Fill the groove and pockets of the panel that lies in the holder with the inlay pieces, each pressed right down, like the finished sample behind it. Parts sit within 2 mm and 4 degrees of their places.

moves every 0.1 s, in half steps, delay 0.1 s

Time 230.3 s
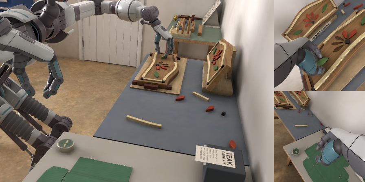C526 R437586413500600500598500522019t521539653i533578655m509578655e325598421 L546636663501600499414501550032t521469654i534415654m510419653e432586747

L499518502m499507498
L499518502m499506499
L499516502m499505499
L500512500m500504500
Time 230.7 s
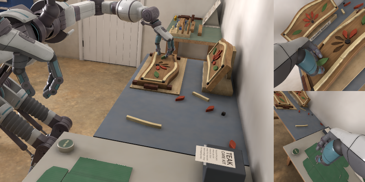C526 R437586413500600500598500522019t521539653i533578655m509578655e325598421 L546638663501600499414501550032t521469654i534414655m509420653e433586746

L504506498m500503499
L507502498
L505502497m501500500
Lm501498501
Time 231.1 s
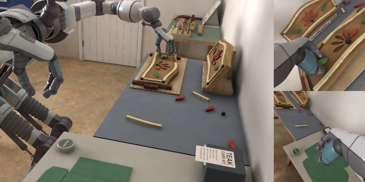C526 R437586413500600500598500522019t521539653i533578655m509578655e325598421 L547639663500600499414500550031t521469654i534414655m508421653e434586746

L500500500m501495502
Lm500494502
L500498500
L504494498500498500500
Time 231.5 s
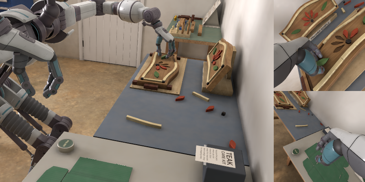C526 R437586413500600500598500522019t521539653i533578655m509578655e325598421 L547639662499600500414500550033t521469654i534414655m509417654e434586746

L505488497501498498500m500499500
L504480498511500493500
L497474503520500488500
L485480511515500491500
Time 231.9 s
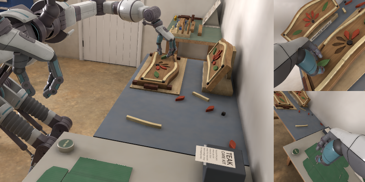C526 R437586413500600500598500522019t521539653i533578655m509578655e325598421 L548636662501600503413500550034t521469653i534414655m509415655e435586745

L476490519
L479500519
L485504511
L492504504
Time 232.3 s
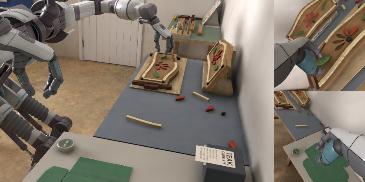C526 R437586413500600500598500522019t521539653i533578655m509578655e325598421 L545633666506599509413500549034t521469653i534414655m509415655e431586747

hold
hold
hold
L500504503
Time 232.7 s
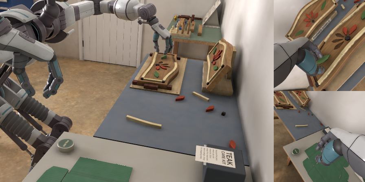C526 R437586413500600500598500522019t521539653i533578655m509578655e325598421 L544634666505599509413500550034t521469653i534414655m509415655e430586747

L501508506503500500500
L500510503
L500508500
L501506498
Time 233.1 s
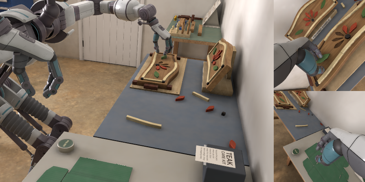C526 R437586413500600500598500522019t521539653i533578655m509578655e325598421 L544635667505599510413500550034t521469653i534414655m509415655e430586747

L503504500
L504504498
L504504498
L503502497
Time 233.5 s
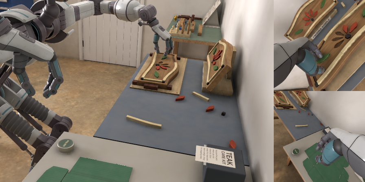C526 R437586413500600500598500522019t521539653i533578655m509578655e325598421 L544636667505599510413499550034t521469653i534414655m509415655e430586747

L501500498
hold
hold
L495500503
L489500507499502502500
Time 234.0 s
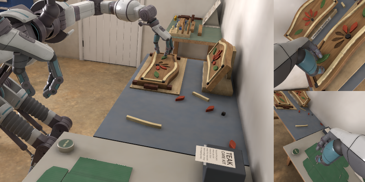C526 R437586413500600500598500522019t521539653i533578655m509578655e325598421 L545636666505599510413500550034t521469653i534414655m509415655e431586747

L489506507
L493512505
hold
L499506502
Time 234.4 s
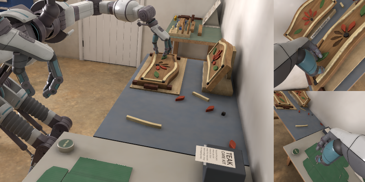C526 R437586413500600500598500522019t521539653i533578655m509578655e325598421 L543637667505599509414500550034t521469653i534414654m509415655e429587748

L499506502500500500500i500501500
hold
hold
L502486501
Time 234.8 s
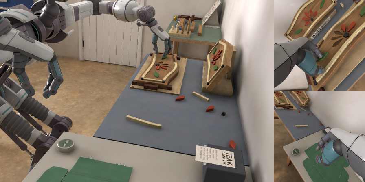C526 R437586413500600500598500522019t521539653i533578655m509578655e325598421 L543637667506599509414501550034t521469653i534414655m509415655e428587748

L502470501500500500500
L502472501
hold
hold
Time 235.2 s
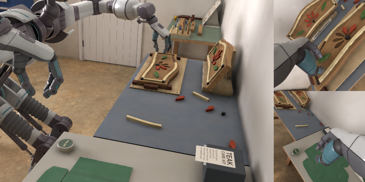C526 R437586413500600500598500522019t521539653i533578655m509578655e325598421 L543633668506599509414501550034t521469653i534415654m509415655e428586748

hold
hold
hold
L500500497
hold
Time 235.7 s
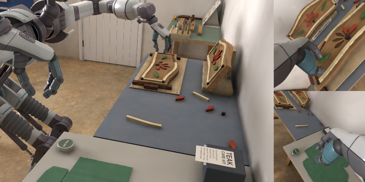C526 R437586413500600500598500522019t521539653i533578655m509578655e325598421 L543633668506599509414501550034t521469653i534415654m509415655e428586748

hold
hold
Lt500501500i500497501m500501499
Lt500511502i498486503m499510493
Lt500526502i494473502m498523473
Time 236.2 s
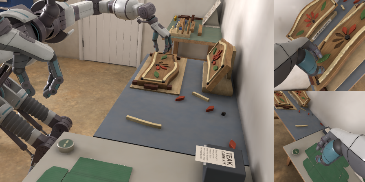C526 R437586413500600500598500522019t521539653i533578655m509578655e325598421 L543633667506599509414501550035t521470654i534414655m509416654e428586748

Lt501536500i494467500m499529452
Lt500534497i491470496m500519450
Li493481495m501507466
Lt500510497m501502488
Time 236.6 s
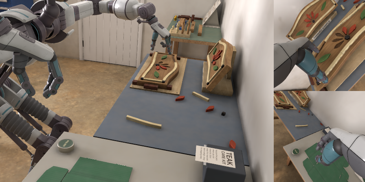C526 R437586413500600500598500522019t521539653i533578655m509578655e325598421 L543633667506599509413501550076t521507654i525376655m508445602e428586748

Lt500504499m501500495
hold
hold
Lm500500499
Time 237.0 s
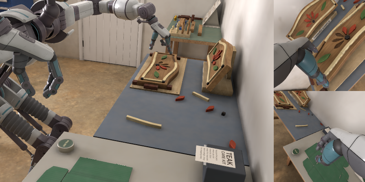C526 R437586413500600500598500522019t521539653i533578655m509578655e325598421 L543633667506599509414501550083t521514652i522376654m509445593e428586748

Li499501500
L500500490t500497501i499504500
L499500476t500493501i499507500
L498500446500502500500t500490501i500507499e529490490
L497500415t500489501i500506499e548488482
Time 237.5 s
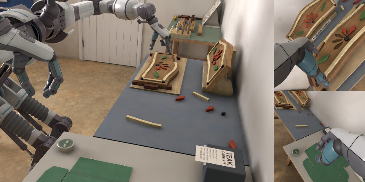C526 R437586413500600500598500522019t521539653i533578655m509578655e325598421 L543633665506599509414501550077t521511653i521382656m509445593e430586747

L495500390499502502500t500490500i500506499e567488472
L497500378t500489500i500507500e579488464
L502498372497502500500t500489500i500510500e586484455
L507500371497502500500t500489500i500511500e594488445
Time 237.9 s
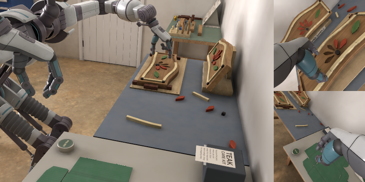C526 R437586413500600500598500522019t521539653i533578655m509578655e325598421 L542633643505600508414500551059t521497653i521391655m509445593e443583742

L512500372497502500500t500489500i500510500e597488435
L517500372499504502500t500490500i500510500e597490429
L524498373496504502500t500490500i501510500e596488418
Re500500500 L532502376t500491500i501511500e592488413
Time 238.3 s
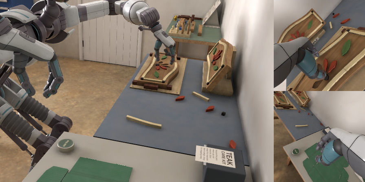C526 R438586413500600500598500522019t521539653i533578655m509578655e325598421 L544633615504600507415500553040t521484653i521403655m509445593e465580728

L538500378497502500500t500490500i501512500
L542500379497504500500t500490500i501506500
L548498382497504500500t500490500i501506500e573496405
L551500384497502500500t500501500e568496398
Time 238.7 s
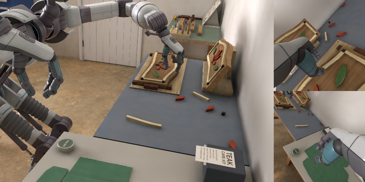C526 R437586413500600500598500522019t521539653i533578655m509578655e325598421 L552633588503600505416500555022t521473653i523416655m509446593e484579708

L557498386496502499500t501498499i501508499m500500498e561500397
L563498389496504499500t500499500i500501500m499500500e555498392
L568500392t500495500e550504388
L572498393496502499500m500500501e544504386
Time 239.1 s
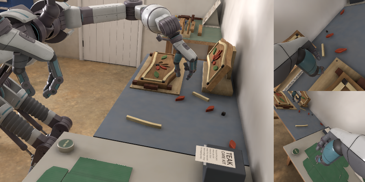C526 R437586413500600500598500522019t521539653i533578655m509578655e325598421 L564633563501600503417499556015t522469653i524422655m509446592e498578684

L572502396t500498500i500501500e538510384
L575500396497502497500t500498500i500499500e531506380
L575500396497502497500e525508375
L575500399497502497500e519508370
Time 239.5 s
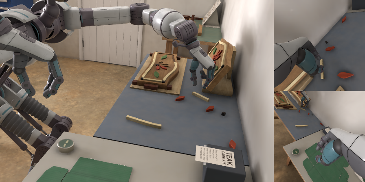C526 R437586413500600500598500522019t521539653i533578655m509578655e325598421 L579633540500600502418499558013t522466653i524421655m509445593e507579658

L573506405498502499500
L568514411497502497500
L550524435
L528530469
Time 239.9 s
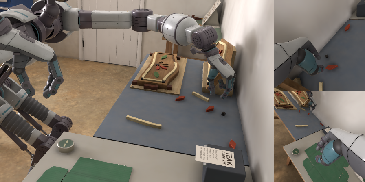C526 R437586413500600500598500522019t521539653i533578655m509578655e325598421 L594634518498600500419498559012t522465653i523419655m509445593e509582629

L514520493
hold
L502500504
hold
